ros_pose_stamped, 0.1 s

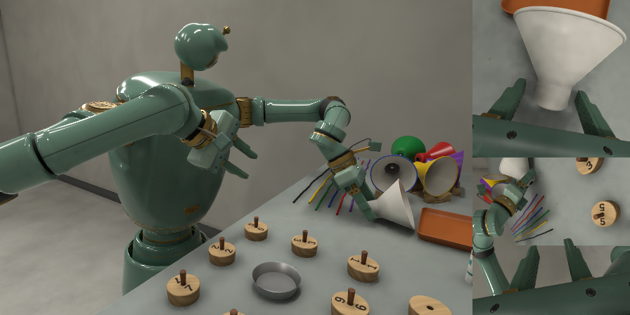R 485 -83 163, 12 80 -60, 4 -60 -80, 36. L 642 204 25, 56 18 -81, 30 -95 0, 70. Camera 903 -511 331, -70 67 -25, 69 72 1
right_pose: {position: {x: 0.4852, y: -0.0830, z: 0.1628}, orientation: {x: -0.893, y: 0.007, z: -0.061, w: 0.446}}
right_gripper: {position: 0.0359}
left_pose: {position: {x: 0.6423, y: 0.2038, z: 0.0252}, orientation: {x: -0.940, y: -0.144, z: -0.306, w: 0.047}}
left_gripper: {position: 0.0700}

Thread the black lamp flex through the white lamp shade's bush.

right_pose: {position: {x: 0.4851, y: -0.0829, z: 0.1628}, orientation: {x: -0.893, y: 0.007, z: -0.061, w: 0.446}}
left_pose: {position: {x: 0.6422, y: 0.2038, z: 0.0253}, orientation: {x: -0.940, y: -0.144, z: -0.306, w: 0.047}}
left_gripper: {position: 0.0360}
